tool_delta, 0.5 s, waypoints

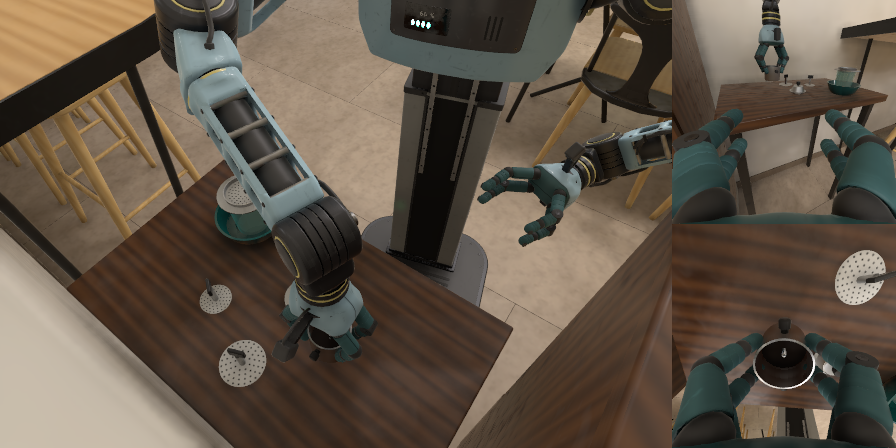R -36 567 239, 0 100 0, -86 0 51, 42, tips 19 -29 130, 19 29 131, -19 30 131, -19 -30 131. L 259 589 455, -87 7 -48, -48 -2 88, 85, tips 19 51 131, 19 -51 131, -19 -51 131, -19 51 131. Base. Camera 654, -4 80 60, 100 5 0

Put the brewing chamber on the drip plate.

R405682436500499560485t500513497i500479493m500478493r500522493 L500501500500500500501t500500500i500500500m500500500r500500500 B500500500
